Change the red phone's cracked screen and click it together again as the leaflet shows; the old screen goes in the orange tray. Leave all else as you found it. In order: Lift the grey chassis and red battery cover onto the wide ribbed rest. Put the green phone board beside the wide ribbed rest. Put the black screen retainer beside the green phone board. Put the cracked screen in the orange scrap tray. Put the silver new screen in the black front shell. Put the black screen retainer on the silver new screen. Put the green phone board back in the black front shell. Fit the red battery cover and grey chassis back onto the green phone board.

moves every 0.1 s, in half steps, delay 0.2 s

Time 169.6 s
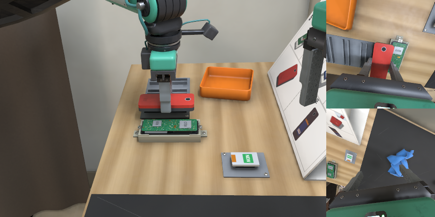C530 R547562343500600501545501411110e481494277 L495604429500600500492500400050e438547503

L495530534
L496530516
L499524505
L498518501
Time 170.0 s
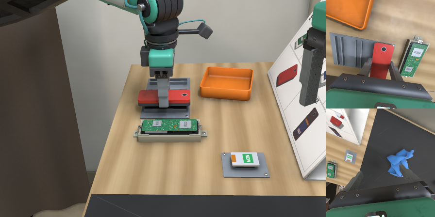C530 R547562343500600501545501411110e481494277 L494608440500600500492500400050e433550510

hold
hold
hold
L498500501500502500510
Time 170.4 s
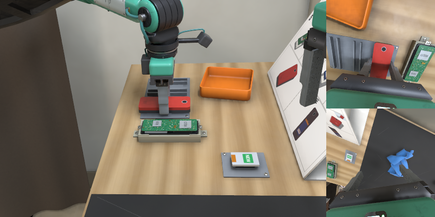C530 R547563343500600501545501411110e481494277 L494613441500600500492500400050e432552510

hold
hold
hold
L496496500
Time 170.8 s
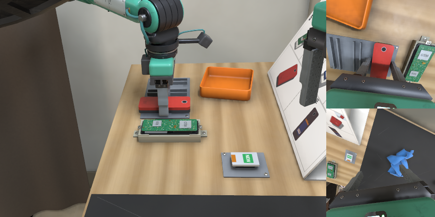C530 R547563343500600501545501411110e481494277 L494613441500600500491500400060e433552510

L496490500
L497480499
L500470496
L501464486
L500468465
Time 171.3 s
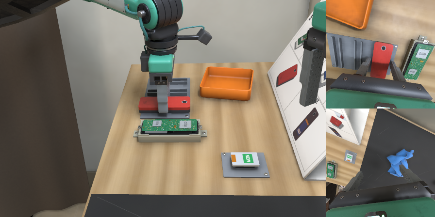C530 R547562343500600501545501411110e481494277 L494610441500600500491500400060e432551510

L502476445499500498494
L504488432
L503496428
L502502433
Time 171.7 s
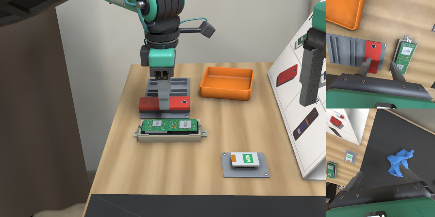C530 R547562343500600501545501411110e481494277 L495604432500600500491500400053e436548506

L502506445
L500512461
L499518475
L499518487
